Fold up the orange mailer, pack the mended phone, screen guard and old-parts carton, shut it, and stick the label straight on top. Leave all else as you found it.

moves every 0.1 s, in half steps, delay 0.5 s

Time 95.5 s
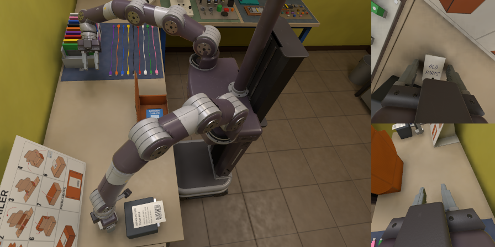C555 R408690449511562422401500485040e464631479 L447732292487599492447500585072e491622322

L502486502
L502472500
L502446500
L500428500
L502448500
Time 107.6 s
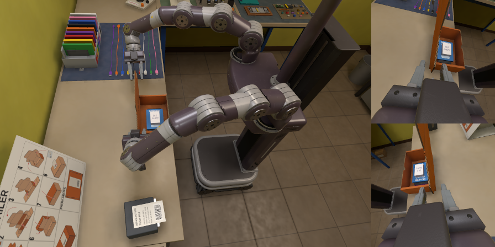C555 R460699446515561423402502482040e513632484 L470699373492561579599499511040e529627349

R504498499500504500500 L504498501500496500500
R510496498500520500500 L509496503500482500500
R518496499500540500500 L515496504500464500500
R526496498500554500500 L522496509498450502500
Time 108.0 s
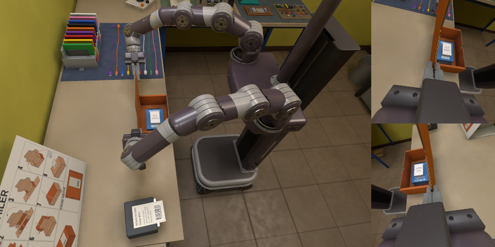C555 R461700446515562423402501482002e513632483 L470699374492561579599498511006e529627349

R530496495500560500500 L526496512498442502500
R529496493500562500500 L527498514498438500500
R529498489500562500500 L525500516498436500500
R526500486500560500500 L521500519498436500500
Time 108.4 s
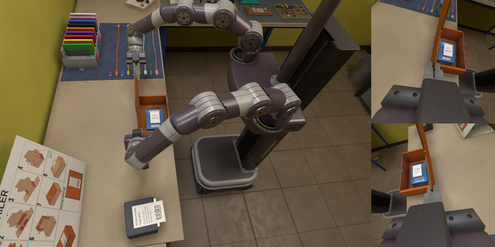C555 R462700446502562421400501498002e516624484 L471699374481561577597499525006e531620349

R525500482500560500500 L520500521498438500500
R523500480498560500500 L518502521498438500500
R521500478498560502500 L516502522500436500500
R518498477498560502500 L512500522500436502500
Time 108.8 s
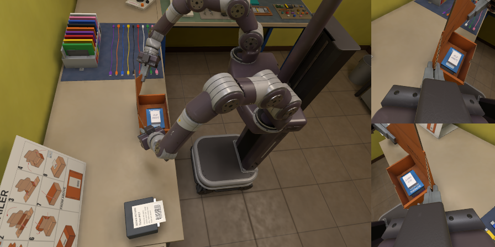C555 R467699445465561429410499543002e528609481 L476699376448561560576500565006e539605354

R517498477498560502500e559506440 L510500523498436502500e502498552
R516500475497556507500 L510502525499438506500
R516504475494552513500 L510504523498442512500
R517508481491542522500 L511508518498454523500
